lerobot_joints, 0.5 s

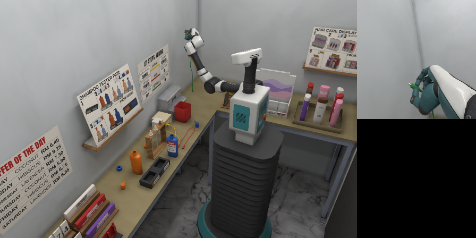R joints 73 10 75 -41 -68 70, 662 -437 569, 85 -28 -44, 0 -85 53, 0, tips 19 36 106, 20 57 108, 6 45 63, -10 43 55, -22 42 51. Torso joints 366. Base. Camera -446 1350 1264, 46 -68 -57, -84 -54 -4
{"j1.pos": 72.6, "j2.pos": 10.1, "j3.pos": 75.2, "j4.pos": -41.0, "j5.pos": -67.5, "j6.pos": 69.7, "grip.pos": 0, "thumb_x.pos": 18.7, "thumb_y.pos": 35.7, "thumb_z.pos": 106.2, "index_x.pos": 19.7, "index_y.pos": 56.6, "index_z.pos": 108.2, "middle_x.pos": 6.4, "middle_y.pos": 45.3, "middle_z.pos": 62.7, "ring_x.pos": -9.8, "ring_y.pos": 43.2, "ring_z.pos": 55.3, "little_x.pos": -22.1, "little_y.pos": 41.6, "little_z.pos": 50.9, "t1.pos": 366.3, "forward.pos": 0.0, "left.pos": 0.0, "turn_left.pos": 0.0}

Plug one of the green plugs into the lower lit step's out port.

{"j1.pos": 57.6, "j2.pos": 16.0, "j3.pos": 88.7, "j4.pos": -34.0, "j5.pos": -64.4, "j6.pos": 67.7, "grip.pos": 0, "thumb_x.pos": 19.0, "thumb_y.pos": 43.6, "thumb_z.pos": 102.2, "index_x.pos": 20.5, "index_y.pos": 48.4, "index_z.pos": 103.7, "middle_x.pos": 6.4, "middle_y.pos": 45.3, "middle_z.pos": 62.8, "ring_x.pos": -9.9, "ring_y.pos": 43.3, "ring_z.pos": 55.0, "little_x.pos": -21.7, "little_y.pos": 41.6, "little_z.pos": 51.1, "t1.pos": 366.3, "forward.pos": 0.0, "left.pos": 0.0, "turn_left.pos": 0.0}
